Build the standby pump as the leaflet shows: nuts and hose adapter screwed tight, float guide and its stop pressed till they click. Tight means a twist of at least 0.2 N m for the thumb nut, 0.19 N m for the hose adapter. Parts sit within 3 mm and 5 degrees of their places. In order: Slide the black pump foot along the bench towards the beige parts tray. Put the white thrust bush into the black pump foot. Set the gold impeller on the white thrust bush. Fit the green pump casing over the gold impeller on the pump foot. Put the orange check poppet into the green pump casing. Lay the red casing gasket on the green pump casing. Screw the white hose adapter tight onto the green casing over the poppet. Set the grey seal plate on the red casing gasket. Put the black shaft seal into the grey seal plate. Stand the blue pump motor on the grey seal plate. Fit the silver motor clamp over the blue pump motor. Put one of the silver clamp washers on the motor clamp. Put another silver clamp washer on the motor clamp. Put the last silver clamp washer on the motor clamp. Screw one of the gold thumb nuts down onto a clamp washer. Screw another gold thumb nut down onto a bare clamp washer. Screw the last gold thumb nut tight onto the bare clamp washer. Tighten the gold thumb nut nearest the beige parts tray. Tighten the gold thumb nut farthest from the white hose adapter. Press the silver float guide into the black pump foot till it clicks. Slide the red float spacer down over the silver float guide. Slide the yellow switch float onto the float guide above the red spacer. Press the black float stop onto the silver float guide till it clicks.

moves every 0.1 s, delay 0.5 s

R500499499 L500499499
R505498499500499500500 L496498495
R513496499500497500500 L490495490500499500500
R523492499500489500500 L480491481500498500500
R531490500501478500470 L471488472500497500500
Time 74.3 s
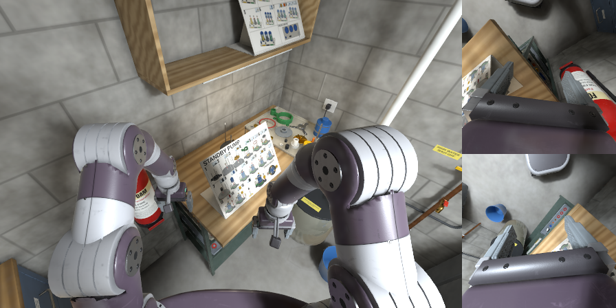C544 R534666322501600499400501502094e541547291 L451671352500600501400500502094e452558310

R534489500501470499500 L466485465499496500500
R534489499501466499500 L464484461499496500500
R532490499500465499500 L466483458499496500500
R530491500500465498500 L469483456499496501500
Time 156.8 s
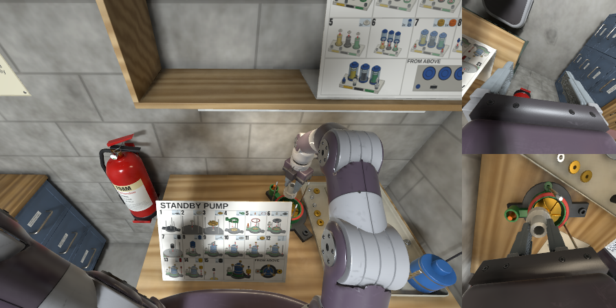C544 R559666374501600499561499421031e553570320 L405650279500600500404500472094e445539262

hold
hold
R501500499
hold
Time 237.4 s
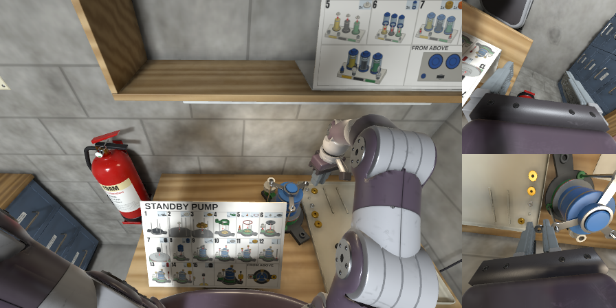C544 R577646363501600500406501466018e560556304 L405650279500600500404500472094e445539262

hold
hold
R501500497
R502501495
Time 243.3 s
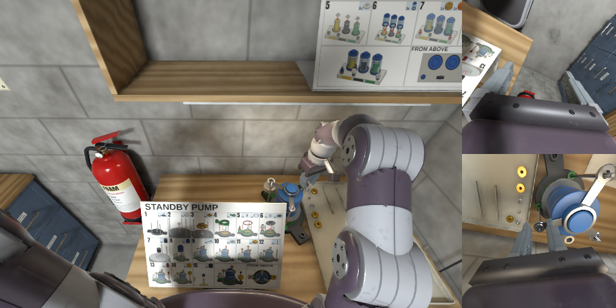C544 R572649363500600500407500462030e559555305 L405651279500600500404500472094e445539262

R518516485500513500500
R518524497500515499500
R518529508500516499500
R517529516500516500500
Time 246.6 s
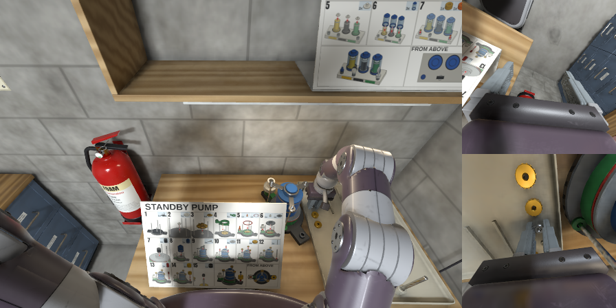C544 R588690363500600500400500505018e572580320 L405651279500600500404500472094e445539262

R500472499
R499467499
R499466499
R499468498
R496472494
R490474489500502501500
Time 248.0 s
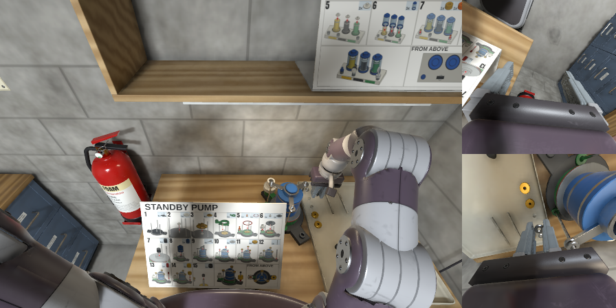C544 R579657356500600501401500513018e562555302 L405651279500600500404500472094e445539262

R462494513499510502500
R464502525499509501500
R468509532500508501500
R474512532501506501500
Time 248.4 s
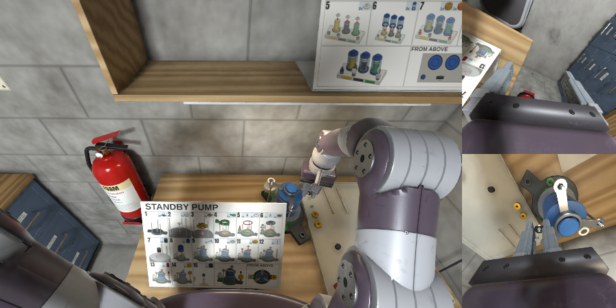C544 R564644348501600501405501532018e553547291 L405651279500600500404500472094e445539262

R482510526501503501500
R489507517
R495504508
hold
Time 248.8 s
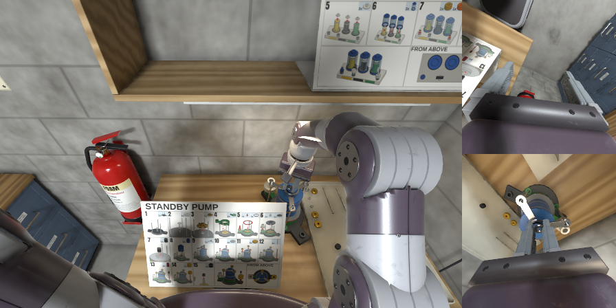C544 R548642355501600499411501545018e548550298 L405651279500600500404500472094e445539262

hold
hold
R500499498
R499500496
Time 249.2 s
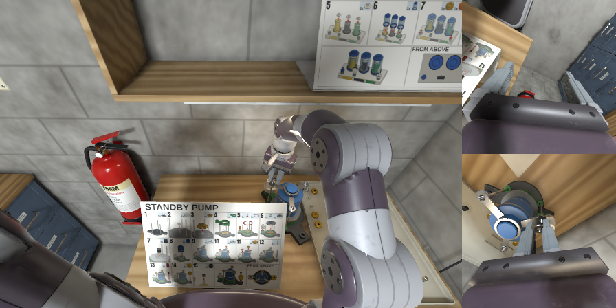C544 R541646365500600500413500549018e545555305 L405651278500600500404500472094e445539262

R498501495
R499501495
R500501497500501500500
R500502498
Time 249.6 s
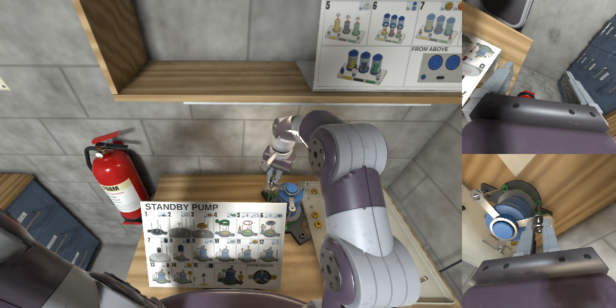C544 R541646365500600500413500549018e545555305 L405651279500600500404500472094e445539262

R500502499
hold
R501501499
R501501499
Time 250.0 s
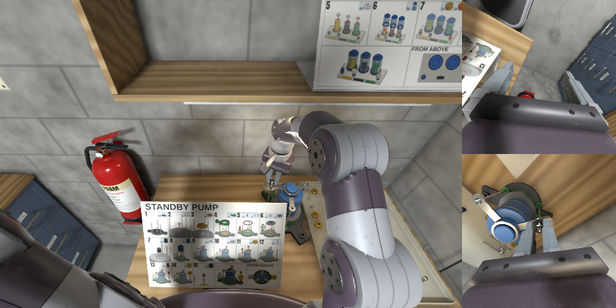C544 R540647363500600500413500549018e545554304 L405651279500600500404500472094e445539262

R501501499
R501502499
R501503499
R501499499
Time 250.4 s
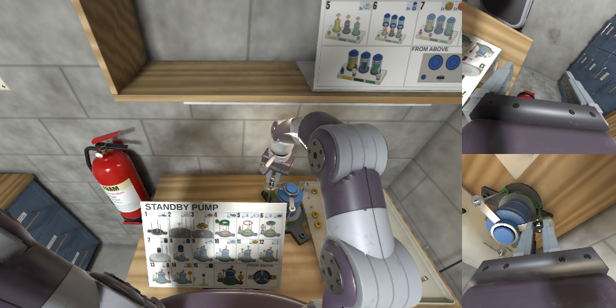C544 R540648363500600500413500549018e545555305 L405651279500600500404500472094e445539262

hold
hold
hold
hold
hold
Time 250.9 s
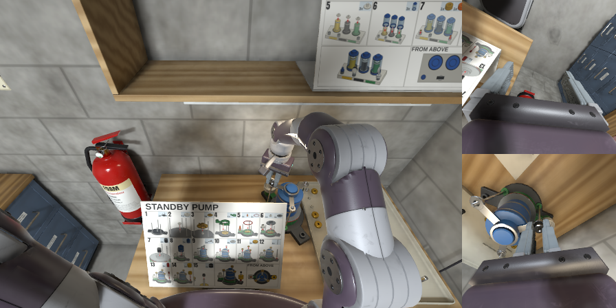C544 R540649363500600500413500549018e545555305 L405651279500600500404500472094e445539262

hold
R501500499
R501501499
R501502499
R501503499
R501503499
R501502500
R501501499
R501501499
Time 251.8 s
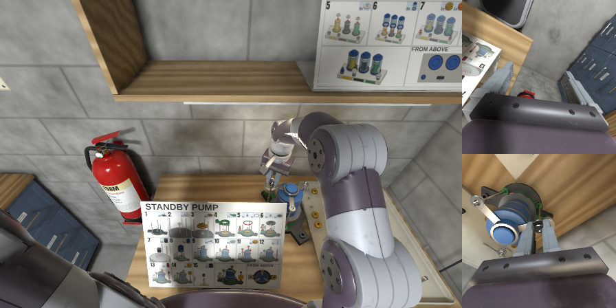C544 R540648364500600500413500549018e545555305 L405651279500600500404500472094e445539262

R501501499
R501501499
R501501499
R501501499
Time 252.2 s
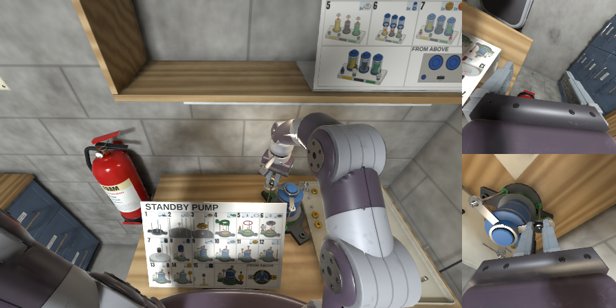C544 R540650363500600500413500549018e545555305 L405651279500600500404500472094e445539262

R501501499
R501501499
R501501499
R501501499
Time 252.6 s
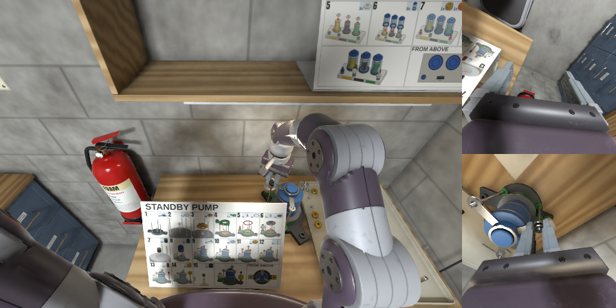C544 R540650363500600500413500549018e545555305 L405651279500600500404500472094e445539262

R501502499
hold
hold
R501500500
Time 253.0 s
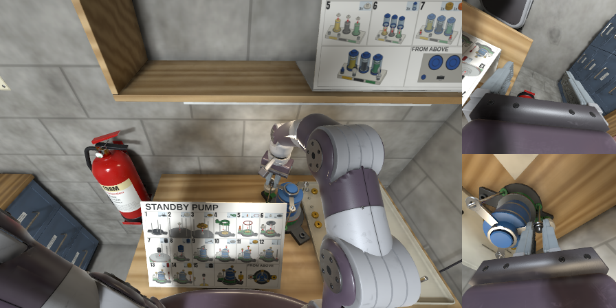C544 R540651363500600500413500549018e545556306 L405651279500600500404500472094e445539262

hold
hold
hold
R501499499
hold
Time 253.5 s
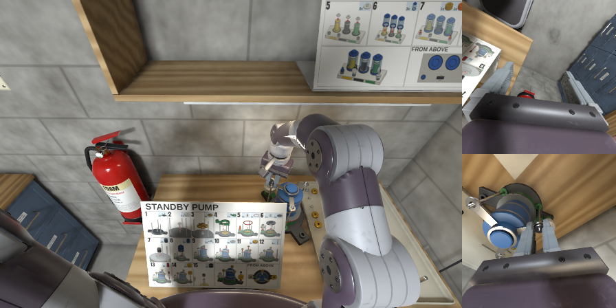C544 R540651364500600500413500549018e545556306 L405651279500600500404500472094e445539262

hold
hold
R501500499500500500512
hold
hold
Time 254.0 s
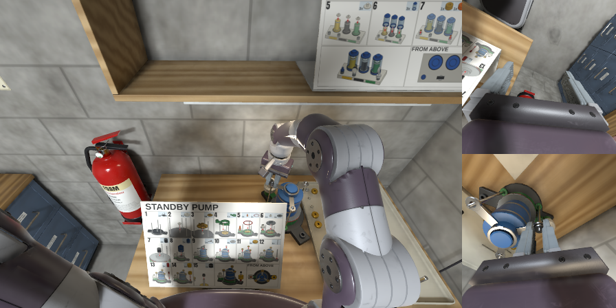C544 R540651363500600500413500549018e545556306 L405651279500600500404500472094e445539262

hold
R501499500
R501493499
R501487498
R503484493
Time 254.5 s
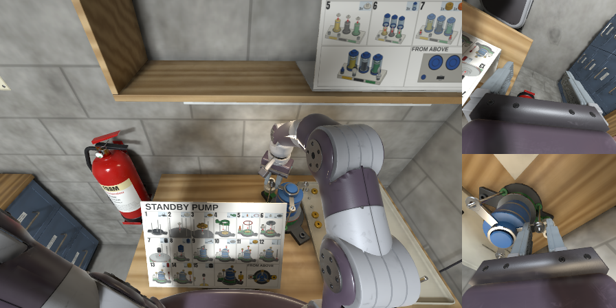C544 R540651363500600500413500549030e545556306 L405651279500600500404500472094e445539262

R506485486
R513483475500504500500
R520481466500509500500
R527481461500514500500
R532483461499517500500
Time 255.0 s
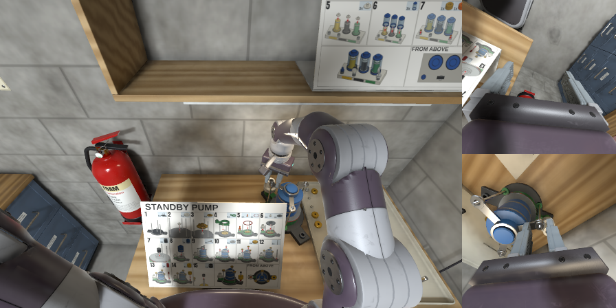C544 R541647362500600500413500549030e545554303 L405651279500600500404500472094e445539262

R536490470499518500500
R538497482499518500500
R542507497499520500500
R544515509499522499500
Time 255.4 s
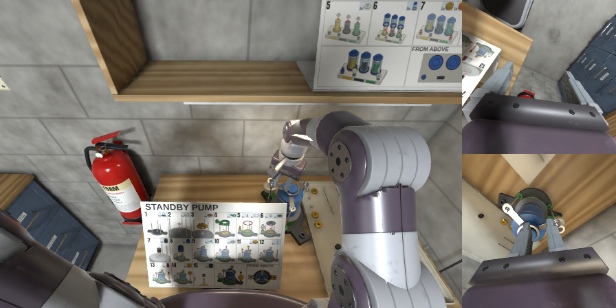C544 R549639349500600501420499560030e549546290 L405651279500600500404500472094e445539262

R542523520499524499500
R538527528500526499500
R533531533500527499500
R528533535500526500500
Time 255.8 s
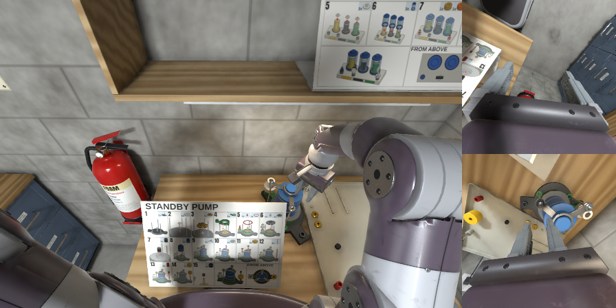C544 R564638341499600501439499580030e554543284 L405651279500600500404500472094e445539263

R522535536501525500500
R517537537501523499500
R511539538501521499500
R507540538501518499500
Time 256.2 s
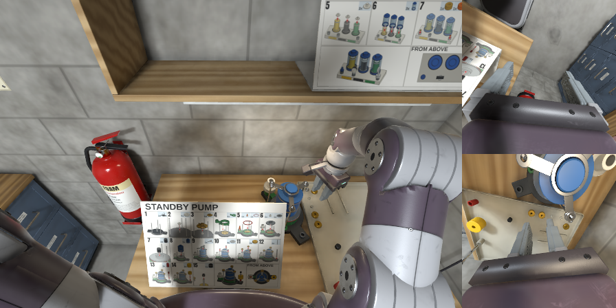C544 R580649352499600499473500596030e563552298 L405651279500600500404500472094e445539262

R503538536502514499500
R500535533502510499500
R499528525
R498519516501502500500
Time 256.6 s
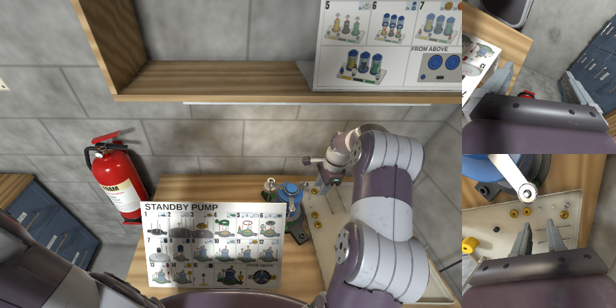C544 R588665368499600499508501600030e569568315 L405651279500600500404500472094e445539262

R498509508
hold
R500499500
hold
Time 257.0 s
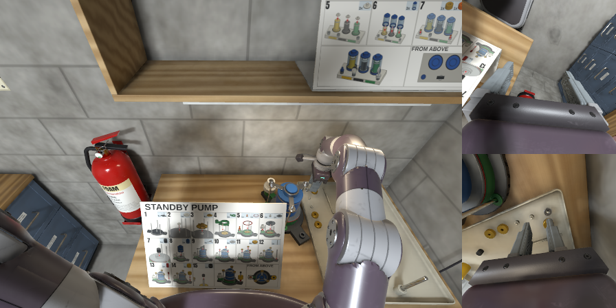C544 R589680381500600499523501597030e571586325 L405651278500600500404500472094e445539262

R500500500
R500502501501498500500
R500505501501496500500
R500509501500495500500
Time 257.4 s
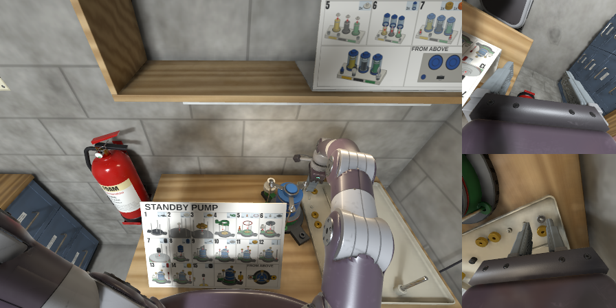C544 R589682384500600500524500597030e571590327 L405651278500600500404500472094e445539262

R499513502500495500500
R499514502
R500512500
R500506499
hold
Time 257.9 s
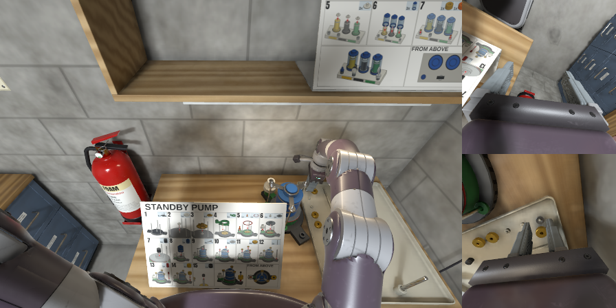C544 R589684384500600500520500598030e571592328 L405651278500600500404500472094e445539262

hold
R500499499500500500470
hold
hold
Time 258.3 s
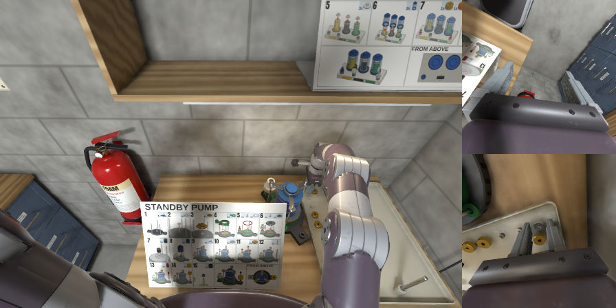C544 R588690385500600500516500599030e571596329 L405651278500600500404500472094e445539262

hold
hold
hold
R500491499
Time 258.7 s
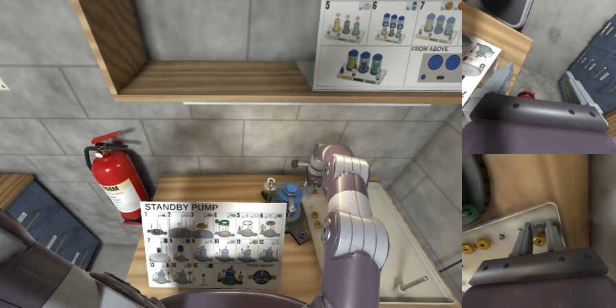C544 R588690385500600500516500599018e571596329 L405651278500600500404500472094e445539262

R500481498
R499470493
R498463487
R495461477500499500500
R492463467
R490466461
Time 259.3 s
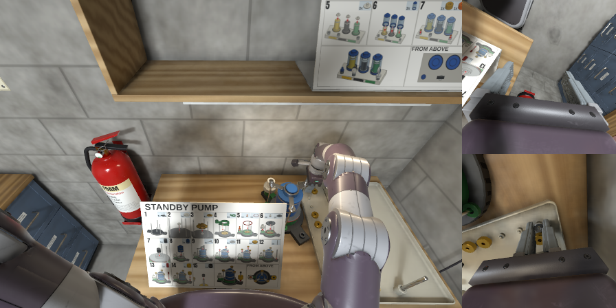C544 R588686385500600500516500599018e571593328 L405651278500600500404500472094e445539262

R489468459
R486468459498499500500
R483468461
R480468463
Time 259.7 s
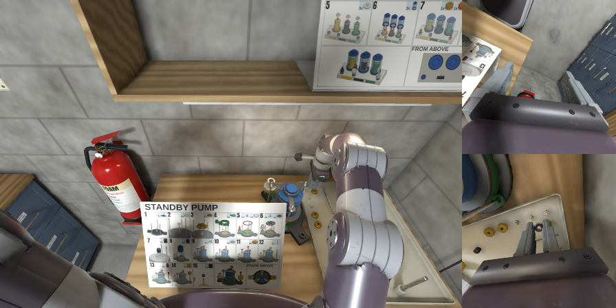C544 R586671376500600502515498599018e569575320 L405651278500600500404500472094e445539262

R476470464499499501500
R470474466
R464480469
R462489473
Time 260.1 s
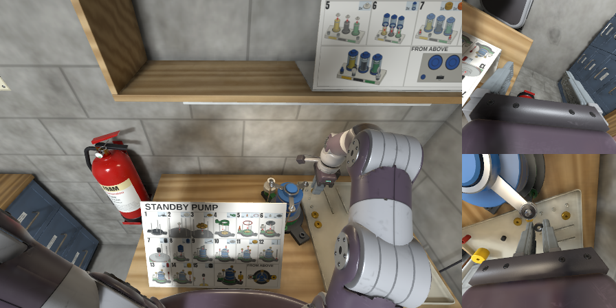C544 R580657359501600501514499599018e564558305 L405651279500600500404500472094e445539262

R463496478
R471499484
R481501490
R491501496
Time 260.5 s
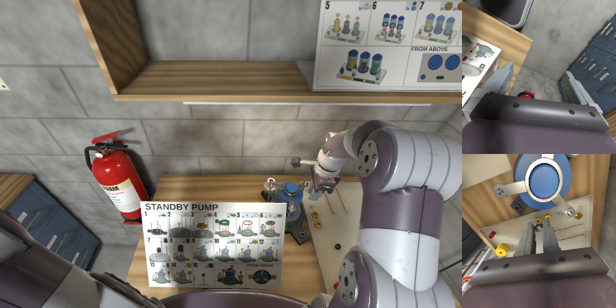C544 R568646345501600501514499599018e556547290 L405651279500600500404500472094e445539262

hold
hold
hold
hold
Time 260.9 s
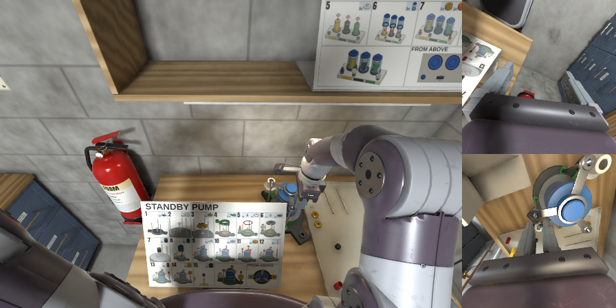C544 R556645338501600501513499599018e551544284 L405651279500600500404500472094e445539262

R500500499
R498501499
R497502500
R496503501
R496503501
R498502500
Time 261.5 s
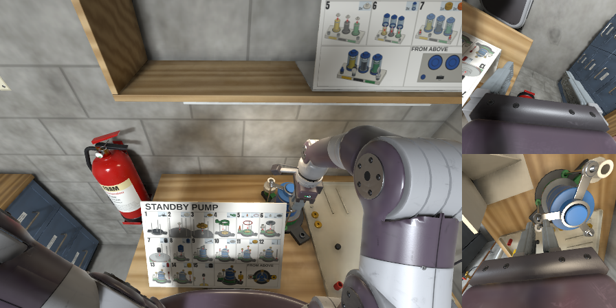C544 R555645338500600501514499599018e551544284 L405651279500600500404500472094e445539262

R500501499
R500501499
R500501500
R500502500
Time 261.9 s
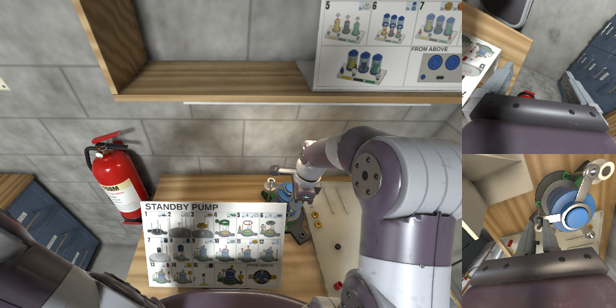C544 R553647338500600500514500599018e550545285 L405651279500600500404500472094e445539262

hold
R501501499
R501501499
R501502499
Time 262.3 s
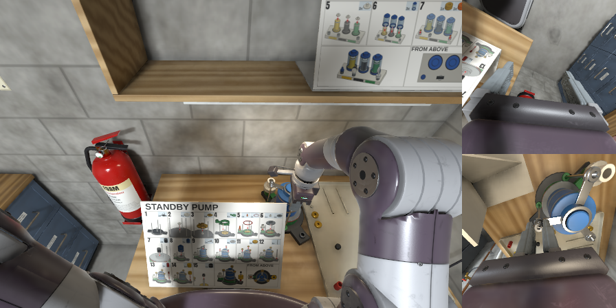C544 R553647338500600500514500599018e550545286 L405651279500600500404500472094e445539262

R500502499
R500503499
R500503499
R500504499
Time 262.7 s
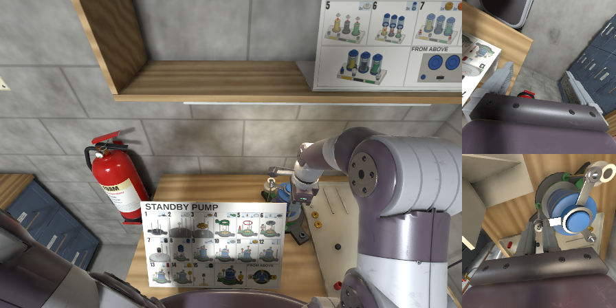C544 R553648338500600501514499599018e550545286 L405651279500600500404500472094e445539262

R500505499
R500504499
hold
R500499499
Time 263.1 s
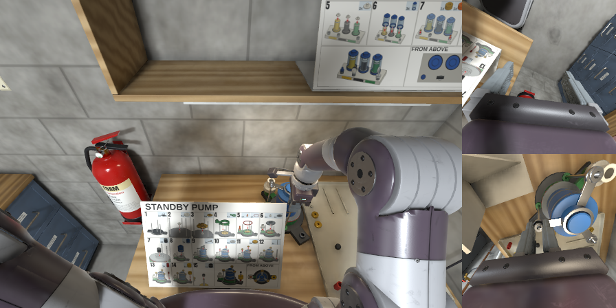C544 R553650338500600501513499599018e550546287 L405651279500600500404500472094e445539262

hold
hold
hold
hold
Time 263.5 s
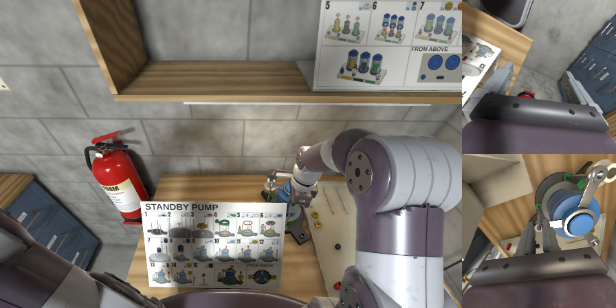C544 R553651338500600501513499599018e550546287 L405651279500600500404500472094e445539262

hold
R500500499500500500512
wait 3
R501498499
R501491499
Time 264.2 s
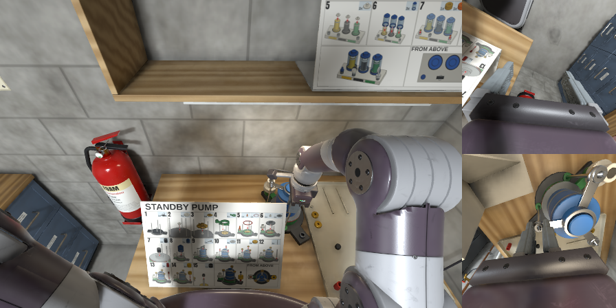C544 R553651338500600501513499599028e550546287 L405651279500600500404500472094e445539262

R501485500
R505486502
R512488505500497500500
R522491510500488500500
R531494514500478500500
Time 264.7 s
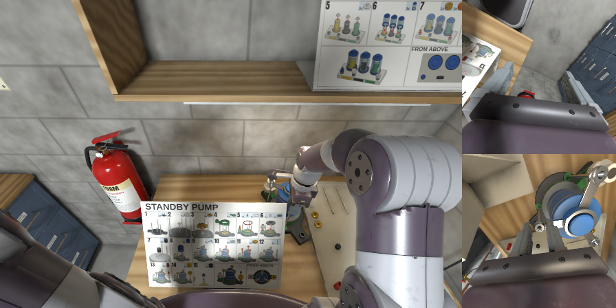C544 R553650338500600501513499599030e550546286 L405651279500600500404500472094e445539262

R535498517500470499500
R534503517500466499509
R530508516500464499500
R526511514500464499500
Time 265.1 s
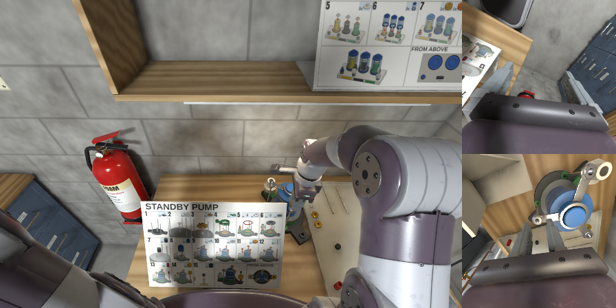C544 R557644340500600501509499600030e552545286 L405651279500600500404500472094e445539262

R522514514501464499500
R519516514501464499500
R517517514501464499500
R515518514501464499500
